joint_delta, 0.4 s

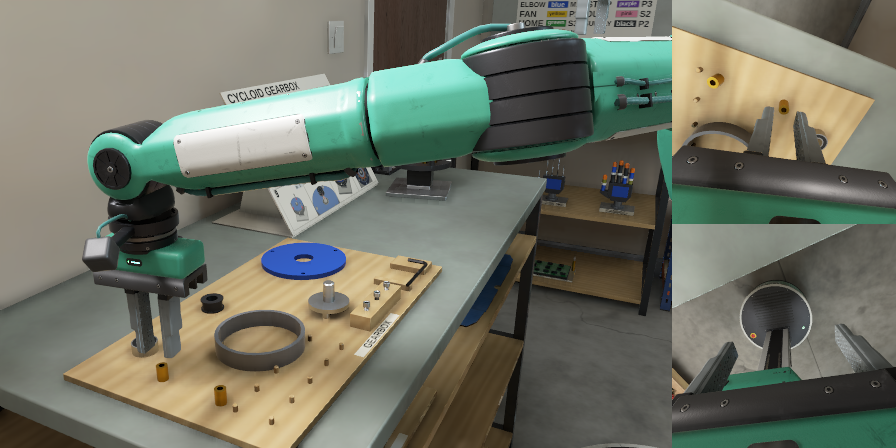R joints 142 42 -100 125 -44 89 -100, 347 -137 377, 0 1 -100, 0 -100 -1, 110. L joints 102 79 -117 59 -80 79 -91, 493 796 57, -1 0 -100, 94 35 0, 23. Torso joints 618. Base. Camera -23 1126 403, 59 -74 -33, -78 -62 0

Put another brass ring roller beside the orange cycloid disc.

L492498499497503491498500 B500500500
